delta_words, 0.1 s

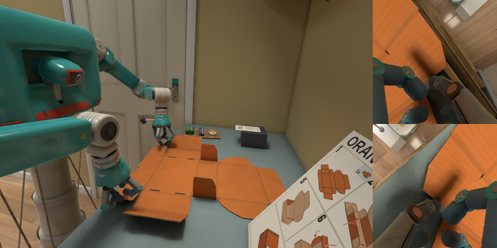R -166 345 422, 10 98 19, 98 -6 -17, 5, tips 0 1 123, 20 0 91, 0 20 91, -20 0 91. L -103 347 791, 2 98 -22, -99 6 16, 4, tips 0 -1 123, 19 0 91, 0 -19 91, -19 0 91. Base. Camera 373, 1 30 95, 100 -2 0

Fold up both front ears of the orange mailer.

R right 1 up 16 away 11 tipaway 1 open 2t500499501i500500500m500500499r500500500 L left 2 up 16 near 12 tipnear 2 tipleft 1 open 2t500503502i500500500m500500500r500500500 B500500500
